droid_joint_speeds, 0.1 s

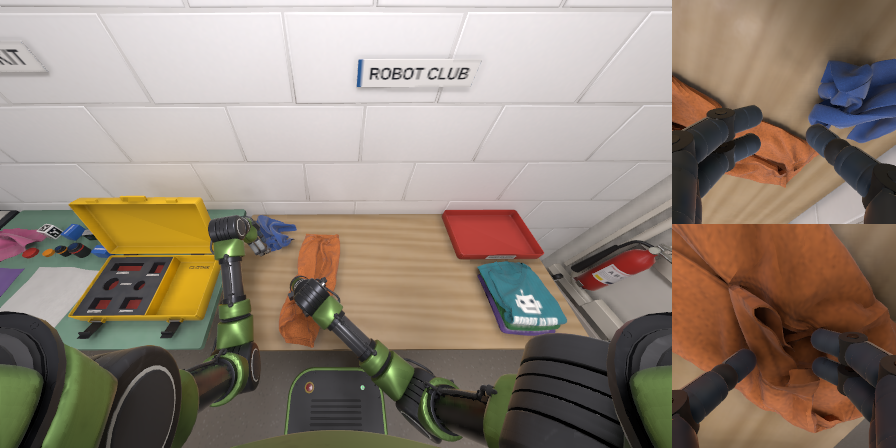R joints -50 -1 105 -11 -64 -160, 379 115 47, 0 6 -100, -84 -54 -3, 40, tips 0 -29 145, 12 28 146, -12 28 147. L joints 11 7 111 6 -75 -164, 564 271 142, 10 -24 -96, 93 35 1, 32, tips 0 25 146, 12 -24 146, -12 -24 146. Torso joints 657. Base. Head 0 52. Camera 108 1 856, 61 0 -79, 0 -100 0

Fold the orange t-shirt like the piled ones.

[0.00, 0.00, 0.00, 0.00, 0.00, 0.00, 0.68, 0.000, 0.000, 0.000, 0.000, 0.000, 0.000, 0.000, 0.000, 0.000, 0.00, 0.00, 0.00, 0.00, 0.00, 0.00, 0.75, 0.000, 0.000, 0.000, 0.000, 0.000, 0.000, 0.000, 0.000, 0.000, 0.000, 0.000, 0.000, 0.00, 0.00, 0.00]
